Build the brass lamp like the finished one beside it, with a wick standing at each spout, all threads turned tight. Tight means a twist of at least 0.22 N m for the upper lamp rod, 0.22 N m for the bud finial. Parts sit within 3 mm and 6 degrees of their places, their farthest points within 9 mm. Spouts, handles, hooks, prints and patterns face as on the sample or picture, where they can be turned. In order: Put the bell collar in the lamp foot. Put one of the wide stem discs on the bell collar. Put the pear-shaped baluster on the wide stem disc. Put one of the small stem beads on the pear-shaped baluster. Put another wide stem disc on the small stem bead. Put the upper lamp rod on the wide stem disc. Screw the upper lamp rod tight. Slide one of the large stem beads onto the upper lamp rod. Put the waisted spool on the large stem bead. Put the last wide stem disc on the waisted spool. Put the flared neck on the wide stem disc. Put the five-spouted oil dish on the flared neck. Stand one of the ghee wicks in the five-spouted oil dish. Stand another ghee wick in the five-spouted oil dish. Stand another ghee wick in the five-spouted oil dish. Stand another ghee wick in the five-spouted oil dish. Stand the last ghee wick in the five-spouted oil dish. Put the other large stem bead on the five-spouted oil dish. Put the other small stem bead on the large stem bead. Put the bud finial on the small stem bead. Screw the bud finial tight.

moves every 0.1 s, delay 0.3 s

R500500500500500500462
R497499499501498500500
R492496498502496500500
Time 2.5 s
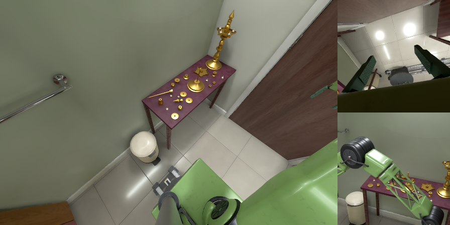C558 R738648362500600500568500427104e661522302 E547559

R484490495504492501500
R476485493506487501500
R470482490507485500500
R467481490507484499500
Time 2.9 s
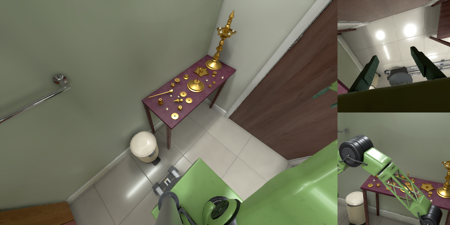C558 R735647361500600502571502430077e660520301 E547559

R466480489507483498500
R466480489508483497500
R466480489508484497500
R467480489507484496500
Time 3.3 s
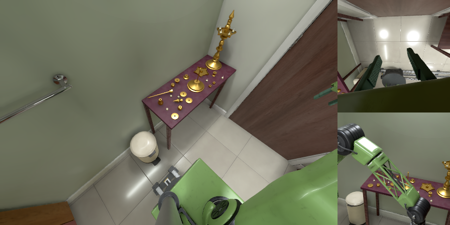C558 R722639357499599512586507449066e651508294 E547559

R468480489506484495500
R471482490505486494500
R478487493504489495500
R485491495502493497500
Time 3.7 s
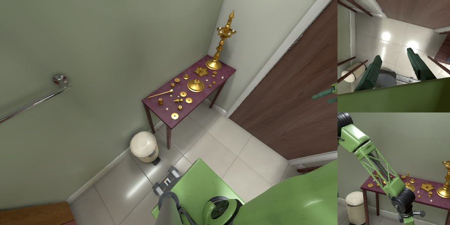C558 R707630352501597524596506473066e639494285 E547559

R492495497501496499500
hold
hold
R500501500500500500500
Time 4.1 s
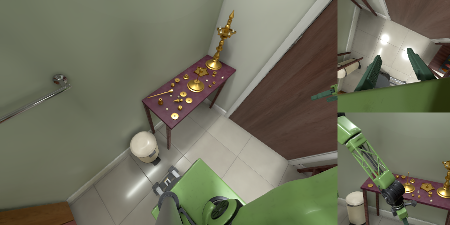C558 R699625349504596529599500487066e630486279 E547559

R500500500
hold
B500499503
B500498510
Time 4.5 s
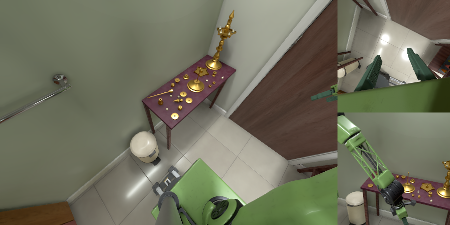C558 R698625349503596529599500488066e629486278 E547559

B500495521
B500493532
B500491541
B500489549
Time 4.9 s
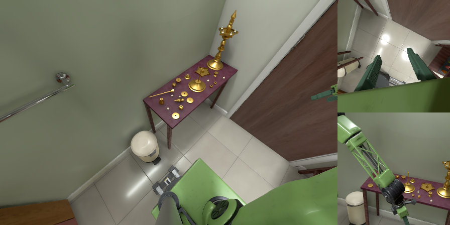C558 R698625349503596529599500488066e629486278 E547559

B499487558
B498486565
B498485570
B497484574
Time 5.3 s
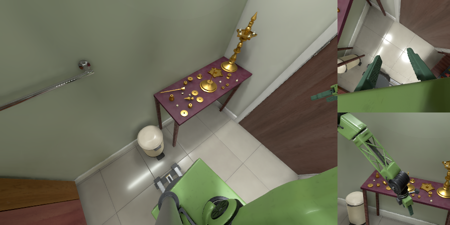C558 R698625349503596529599500488066e630486277 E547559

B495484577
B494485578
B494486578
B494486577
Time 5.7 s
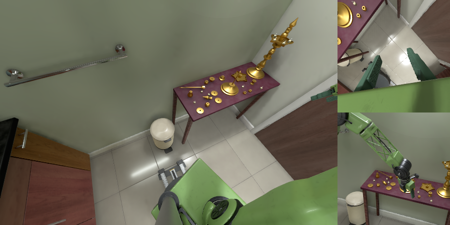C558 R698625349503596529599500488066e631486277 E547559

B494488574
B493490570
B493491565
B494492558
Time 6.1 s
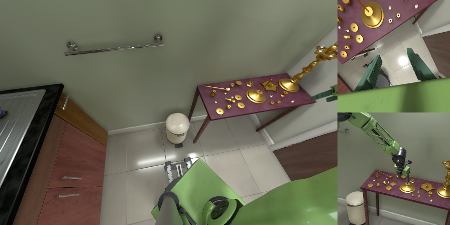C558 R698625349503596529599500488066e631486277 E547559

B495494550
B496496541
B497497532
B498498522
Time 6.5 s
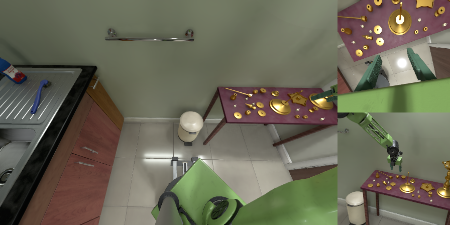C558 R698625349503596529599500488066e630486277 E547559

B498499511
hold
hold
hold
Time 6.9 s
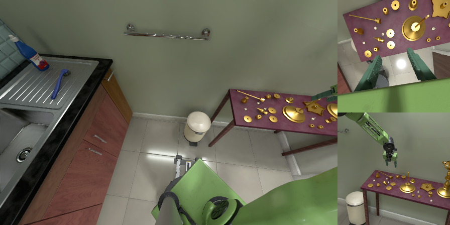C558 R698625349504596529599500488066e629486278 E547559

hold
E498499
E483493
E456482
E422468
